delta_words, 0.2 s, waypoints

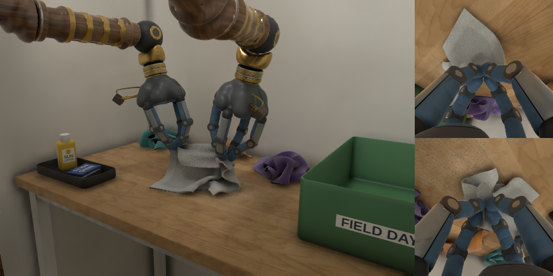R 48 240 802, -22 97 14, -83 -26 50, 4, tips 0 -12 179, 15 2 179, 5 12 178, -15 0 179. L -92 240 886, 22 97 -14, -83 26 50, 4, tips 0 7 178, 5 -5 178, -1 -17 172, -18 -4 178. Base. Camera 339, 0 25 97, 100 0 0

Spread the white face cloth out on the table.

R right 3 up 15 away 4 tipaway 0 close 4t500523484i466498476m495469477r534500475 L right 2 up 14 away 5 close 4t500480486i467505475m500516489r532504479 B500500500
